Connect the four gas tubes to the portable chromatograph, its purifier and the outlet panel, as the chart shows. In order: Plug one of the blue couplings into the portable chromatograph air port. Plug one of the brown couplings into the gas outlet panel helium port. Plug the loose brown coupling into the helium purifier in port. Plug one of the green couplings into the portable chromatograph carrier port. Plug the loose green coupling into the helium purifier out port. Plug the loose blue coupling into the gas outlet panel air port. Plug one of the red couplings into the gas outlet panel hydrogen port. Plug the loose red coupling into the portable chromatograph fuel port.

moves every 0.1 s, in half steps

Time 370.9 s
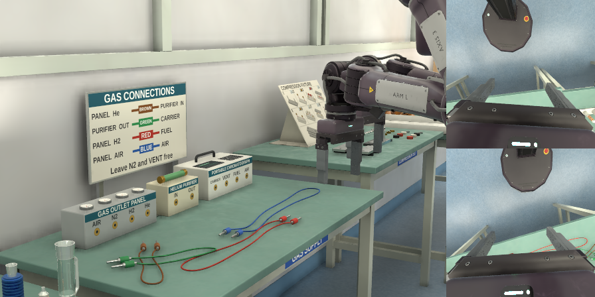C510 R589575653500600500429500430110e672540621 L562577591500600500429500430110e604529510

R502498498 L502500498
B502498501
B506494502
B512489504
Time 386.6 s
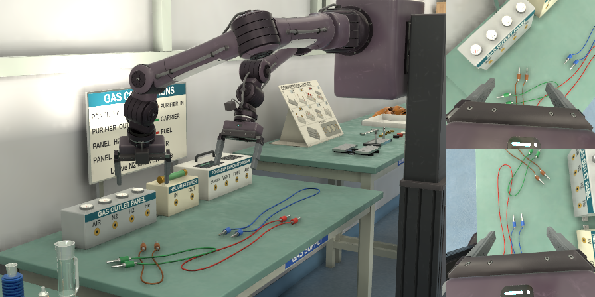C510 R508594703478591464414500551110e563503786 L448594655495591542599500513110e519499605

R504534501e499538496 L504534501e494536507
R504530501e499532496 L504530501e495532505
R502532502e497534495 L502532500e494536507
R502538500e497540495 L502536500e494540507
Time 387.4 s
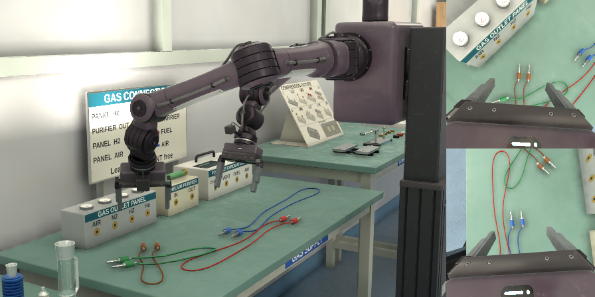C510 R507611703478591464414500551110e564520786 L448611655495591542599500513110e519516605

R504530501e497532495 L502530500e494532507
R504534501e499538496 L502534500e494536507
R504536501e499540496 L502532500e495538505
R502528500e499534496 L504528499e497536503
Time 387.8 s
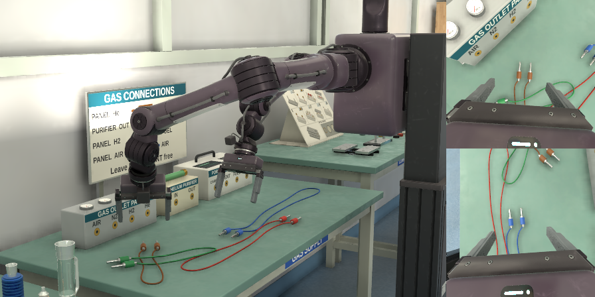C510 R508619704478591464414500551110e564528786 L448619655495591542599500513110e519524605

R502520500e498526498 L504518501e498530502
Re498516498 L504510501e495522503
Le493510505
hold
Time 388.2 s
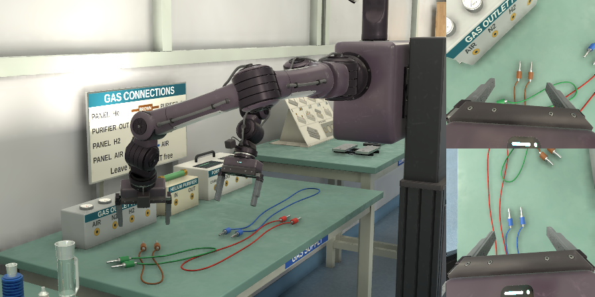C510 R508620703478591464414500551110e564531786 L448621655495591542599500513110e519528605

hold
R502502500
hold
R500508498500500500460
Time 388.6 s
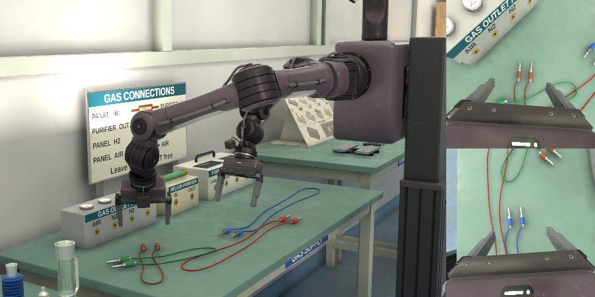C510 R507621703478591464414500551110e564531786 L448621655495591542599500513110e519528605

R493524494500498500460
R490536492500494500460
R488540489500494500500
R492530492
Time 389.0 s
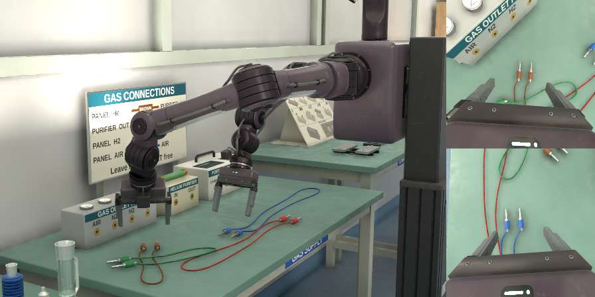C510 R505629701480591463412500548090e562535782 L448621655495591542599500513110e519528605

R498512498500498500460
R502500502500500502460
R502498500500500502463
hold
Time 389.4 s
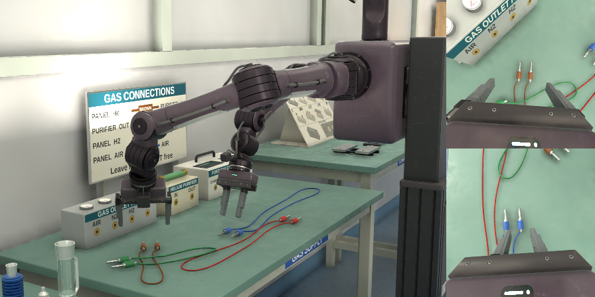C510 R504629701480591463412500548033e562536781 L448621655495591542599500513110e519528605

R502498500
hold
hold
hold
R499510494
